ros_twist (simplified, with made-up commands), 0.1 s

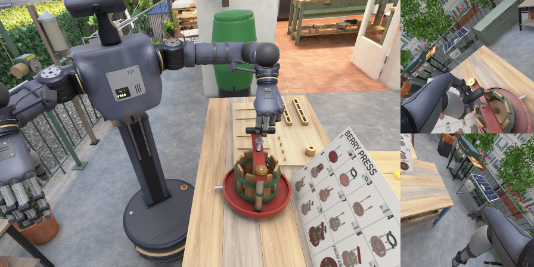R 538 -289 387, 0 0 -100, 100 0 0, 96, tips 15 -12 123, 21 106 124, 4 106 125, -13 107 122, -28 104 102. L 556 287 315, 0 0 -100, -82 58 0, 13, tips 16 -32 124, 24 -60 125, 7 -60 125, -10 -42 56, -22 -42 51. Base. Camera 990 -117 745, -73 33 -59, 48 87 -10

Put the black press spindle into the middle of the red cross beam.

right_twist: {linear: {x: 0.000, y: 0.000, z: 0.000}, angular: {x: 0.00, y: 0.00, z: 0.00}}
right_gripper: {position: 0.096}
right_thumb: {thumb_x: 0.000, thumb_y: 0.000, thumb_z: 0.000}
right_index: {index_x: 0.000, index_y: 0.000, index_z: 0.000}
right_middle: {middle_x: 0.000, middle_y: 0.000, middle_z: 0.000}
right_ring: {ring_x: 0.000, ring_y: 0.000, ring_z: 0.000}
right_little: {little_x: 0.000, little_y: 0.000, little_z: 0.000}
left_twist: {linear: {x: -0.003, y: 0.000, z: -0.022}, angular: {x: 0.00, y: 0.00, z: 0.00}}
left_gripper: {position: 0.000}
left_thumb: {thumb_x: 0.000, thumb_y: 0.000, thumb_z: 0.000}
left_index: {index_x: 0.000, index_y: 0.000, index_z: 0.000}
left_middle: {middle_x: 0.000, middle_y: 0.000, middle_z: 0.000}
left_ring: {ring_x: 0.000, ring_y: 0.000, ring_z: 0.000}
left_little: {little_x: 0.000, little_y: 0.000, little_z: 0.000}
cmd_vel: {linear: {x: 0.000, y: 0.000}, angular: {z: 0.00}}
